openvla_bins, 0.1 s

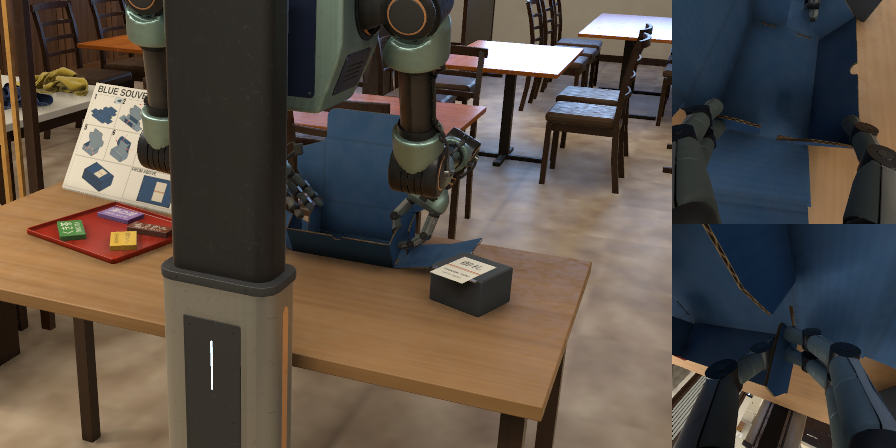R 142 37 1905, -51 84 16, 79 54 -30, 0, tips 0 -9 145, 12 8 146, -12 6 145. L -67 -36 1994, 62 79 -2, -23 16 -96, 121, tips 0 69 145, 12 -69 146, -12 -69 146. Base. Camera 715, 3 -94 -33

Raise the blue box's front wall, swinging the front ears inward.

129 131 132 134 128 125 0 128 128 128 128 128 128 128 128 128 128 128 128 128 128 128 216 128 128 128 128 128 128 128 128 128 128 128 128
